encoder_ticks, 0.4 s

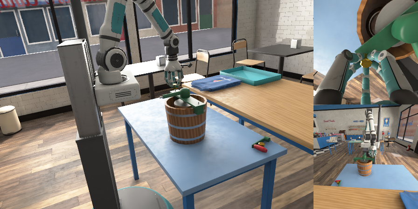R joints -23 12 133 0 35 -163, 408 152 1007, 0 0 -100, -99 -10 0, 22, tips 0 -19 146, 18 -6 146, 12 16 146, -10 15 145, -17 -6 145. Torso joints 764. Base. Camera 38 -1109 1412, 18 91 -37, 97 -23 -10
1782,2186,3560,2049,2442,198,22,0,-19,146,18,-6,146,12,16,146,-10,15,145,-17,-6,145,764,0,0,2048

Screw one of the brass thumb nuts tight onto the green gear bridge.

1780,2194,3553,2051,2447,198,7,0,-2,137,-3,1,132,-1,-5,132,1,-3,132,1,3,133,764,0,0,2048
